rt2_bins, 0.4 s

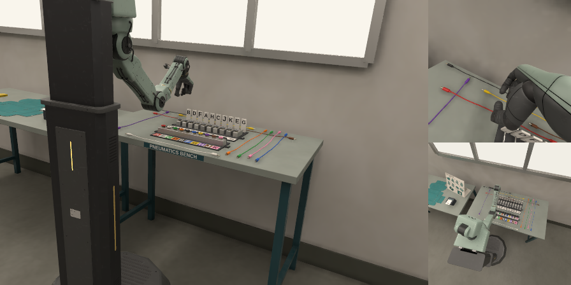R 815 53 1008, 3 24 -97, 99 -12 0, 11, tips 22 35 128, 23 78 131, 8 53 89, -14 48 80. Base. Camera -1086 -834 1400, 90 31 -31, 34 -94 7

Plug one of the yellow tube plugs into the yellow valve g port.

0 128 128 100 128 128 128 230 128 128 128 128 128 128 128 128 128 128 128 128 128 128 128
